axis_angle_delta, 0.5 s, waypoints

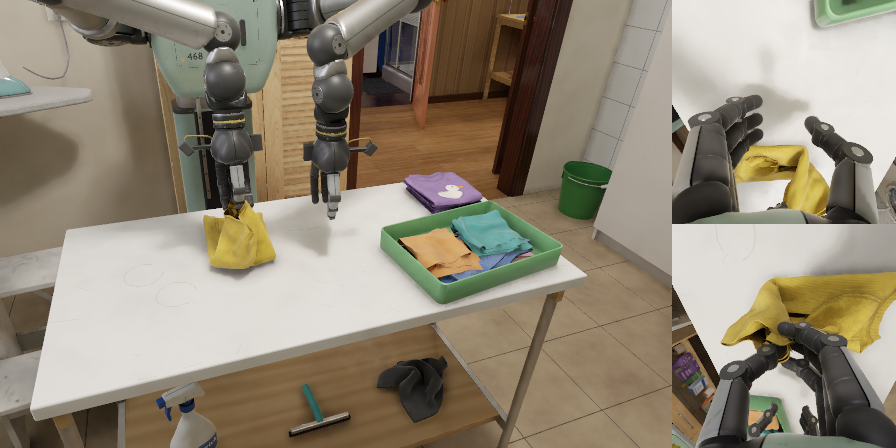R 518 -39 917, 24 -1 -97, -97 2 -24, 1, tips 0 -5 143, 23 2 144, 0 13 148, -23 2 144. L 533 145 896, 0 -1 -100, 99 -16 0, 48, tips 0 34 145, 23 -33 147, 0 -33 147, -23 -32 147. Base. Camera 1362 -164 1374, -80 32 -51, 35 94 3

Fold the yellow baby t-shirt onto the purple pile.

right position: -1.0 0.0 -0.1; rotation: -0.08 -0.99 -0.07 1.0; gripper: 0.0; thumb: 0.0 0.7 -0.4; index: 0.0 0.0 0.0; middle: 0.0 -1.1 -0.4; ring: 0.0 0.0 0.0
left position: 0.1 0.0 -0.1; rotation: 0.29 0.67 -0.69 0.2; gripper: 4.8; thumb: 0.0 0.0 0.0; index: 0.0 0.0 0.0; middle: 0.0 0.0 0.0; ring: 0.0 0.0 0.0
base: 0.0 -0.1 0.0
